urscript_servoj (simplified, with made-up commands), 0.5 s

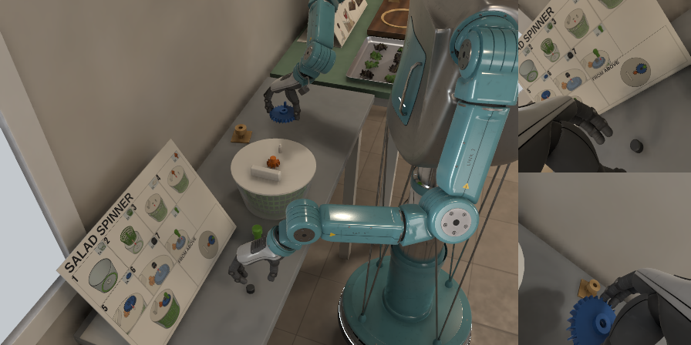R joints 71 32 -105 112 30 -91 120, 422 -156 145, 0 0 -100, 87 -49 0, 75, tips 15 2 125, 24 91 126, 6 93 125. L joints 8 26 3 89 28 -61 -3, 471 388 81, -1 0 -100, -100 0 1, 44, tips 15 -17 125, 24 -76 126, 6 -76 125. Torso joints 483. Base. Camera 371 1077 1006, 8 -74 -66, -100 -6 -6
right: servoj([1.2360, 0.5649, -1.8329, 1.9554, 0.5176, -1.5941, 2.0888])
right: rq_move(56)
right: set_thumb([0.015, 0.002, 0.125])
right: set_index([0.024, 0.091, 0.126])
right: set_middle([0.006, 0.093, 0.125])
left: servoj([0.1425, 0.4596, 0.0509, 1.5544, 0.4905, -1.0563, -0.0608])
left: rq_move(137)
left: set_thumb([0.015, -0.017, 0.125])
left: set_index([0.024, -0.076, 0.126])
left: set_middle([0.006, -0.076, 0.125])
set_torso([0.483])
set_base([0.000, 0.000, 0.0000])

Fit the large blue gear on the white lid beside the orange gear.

right: servoj([1.2487, 0.1646, -1.7046, 1.7100, 0.6763, -1.8197, 2.1681])
right: rq_move(95)
right: set_thumb([0.015, 0.019, 0.125])
right: set_index([0.023, 0.085, 0.126])
right: set_middle([0.006, 0.083, 0.124])
left: servoj([0.2133, 0.3965, -0.0030, 1.4209, 0.4304, -0.9756, -0.0663])
set_base([0.000, 0.000, -0.0004])
